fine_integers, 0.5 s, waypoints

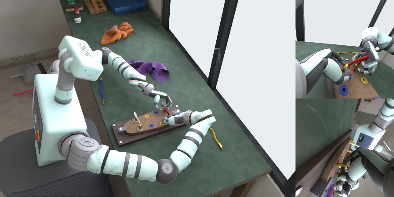R 545 -96 60, 1 85 -53, -100 1 1, 2, tips 13 28 91, 15 47 93, 5 38 53. L 548 -62 65, -11 -88 -46, -99 12 0, 2, tips 16 -28 91, 15 -48 93, 6 -38 52. Base. Camera 149 -820 1084, 25 62 -74, 93 -38 0
54538,-9576,5984,-15938,16184,8936,222,1313,2751,9092,1532,4679,9278,507,3787,5288,54801,-6163,6452,14355,-16264,8770,239,1552,-2791,9058,1514,-4816,9273,566,-3764,5237,0,0,0

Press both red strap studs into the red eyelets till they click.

54722,-9688,5707,-15924,16198,8920,0,1580,3975,8491,1832,3273,8378,505,3784,5295,54821,-6441,6076,14360,-16266,8769,0,1460,-3841,8608,1816,-3459,8313,564,-3766,5227,-5,17,1
